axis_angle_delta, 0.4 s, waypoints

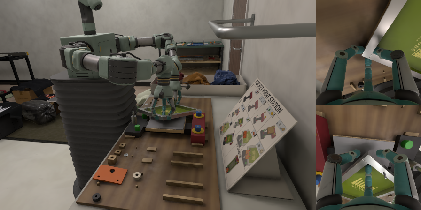R 442 -194 101, -2 -21 -98, -91 40 -6, 44, tips 0 -30 147, 26 15 146, -26 15 147. L 449 121 31, -1 -19 -98, 30 -94 18, 21, tips 0 20 145, 17 -9 146, -14 -9 145. Base. Camera 620 -1028 521, -22 90 -39, 98 21 -6

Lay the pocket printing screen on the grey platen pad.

right position: 0.0 0.1 -0.1; rotation: -0.83 -0.01 0.56 0.2; gripper: 3.4; thumb: 0.0 0.5 0.0; index: -0.4 -0.2 0.0; middle: 0.5 -0.3 0.0
left position: 0.0 -0.1 0.0; rotation: 0.17 0.86 0.48 0.8; gripper: 0.6; thumb: 0.0 -1.6 -0.7; index: -2.2 1.2 -1.4; middle: 1.5 1.4 -1.1
base: 0.0 0.0 0.0
